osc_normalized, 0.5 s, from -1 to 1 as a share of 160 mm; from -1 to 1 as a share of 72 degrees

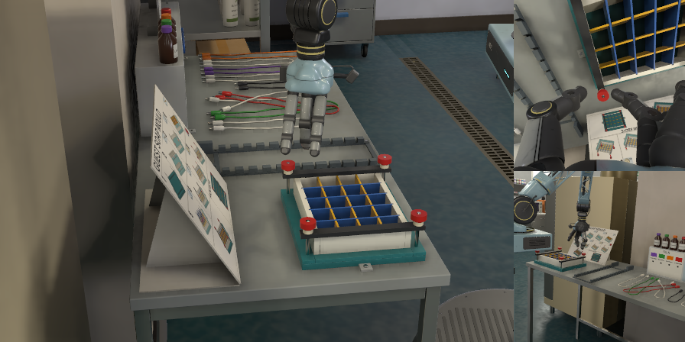R 609 253 1045, 1 5 -100, 11 99 5, 42, tips 0 -34 176, 30 125 157, 0 31 178, -30 125 157. Base. Camera 571 1829 1736, 9 -89 -44, -100 -9 -2

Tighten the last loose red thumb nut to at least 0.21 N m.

[0.205, 0.037, -0.189, -0.006, 0.003, 0.603, 0.44, 0.000, 0.000, 0.000, 0.000, 0.000, 0.000, 0.000, 0.000, 0.000, 0.000, 0.000, 0.000, 0.000, 0.000, 0.000]
